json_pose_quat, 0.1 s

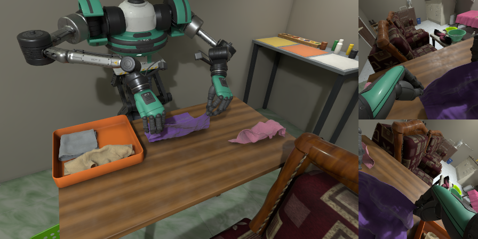R 588 -124 104, -2 10 -100, 100 10 -1, 0, tips 14 39 125, 21 50 126, 3 49 126, -13 47 122, -28 49 109. L 581 83 105, -4 -38 -92, -100 0 5, 0, tips 14 -39 126, 21 -48 125, 4 -49 127, -13 -47 122, -28 -49 109. Base. Camera 1140 -333 541, -73 38 -56, 46 89 1
{"right": {"position": [0.588, -0.124, 0.104], "rotation": [0.041, -0.672, -0.739, -0.028], "gripper": 0.000, "thumb": [0.014, 0.039, 0.125], "index": [0.021, 0.050, 0.126], "middle": [0.003, 0.049, 0.126], "ring": [-0.013, 0.047, 0.122], "little": [-0.028, 0.049, 0.109]}, "left": {"position": [0.581, 0.083, 0.105], "rotation": [0.153, 0.697, -0.690, 0.120], "gripper": 0.000, "thumb": [0.014, -0.039, 0.126], "index": [0.021, -0.048, 0.125], "middle": [0.004, -0.049, 0.127], "ring": [-0.013, -0.047, 0.122], "little": [-0.028, -0.049, 0.109]}, "base": [0.000, 0.000, 0.000]}

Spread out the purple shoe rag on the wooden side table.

{"right": {"position": [0.571, -0.124, 0.107], "rotation": [0.026, -0.687, -0.725, -0.042], "thumb": [0.016, 0.055, 0.120], "index": [0.021, 0.042, 0.123], "middle": [0.004, 0.043, 0.123]}, "left": {"position": [0.565, 0.083, 0.109], "rotation": [0.138, 0.693, -0.694, 0.137], "thumb": [0.017, -0.057, 0.120], "index": [0.020, -0.042, 0.122], "middle": [0.004, -0.044, 0.124]}}
